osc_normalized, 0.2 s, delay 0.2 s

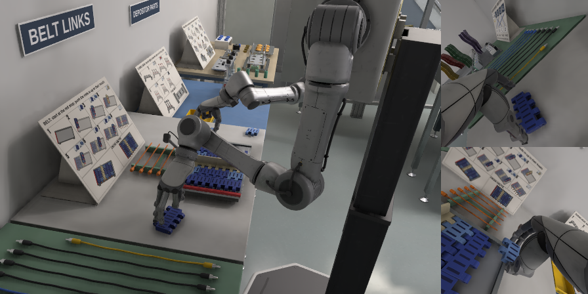R 529 -76 86, 6 1 -100, 96 26 6, 45, tips 13 19 134, 26 80 136, 7 81 135, -11 47 60. L 409 373 56, -1 2 -100, 6 -100 -2, 104, tips 9 10 133, 26 -112 135, 7 -112 136, -11 -44 71. Base. Camera -55 1087 729, 36 -80 -48, -90 -44 6

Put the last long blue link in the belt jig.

[-0.004, 0.012, -0.040, 0.000, 0.000, 0.000, 0.42, 0.000, 0.000, 0.000, 0.000, 0.000, 0.000, 0.000, 0.000, 0.000, 0.000, 0.000, 0.000, 0.000, 0.000, 0.000, 0.000, 0.000, 0.000, -0.99, 0.000, 0.000, 0.000, 0.000, 0.000, 0.000, 0.000, 0.000, 0.000, 0.000, 0.000, 0.000, 0.000, 0.000, 0.000]
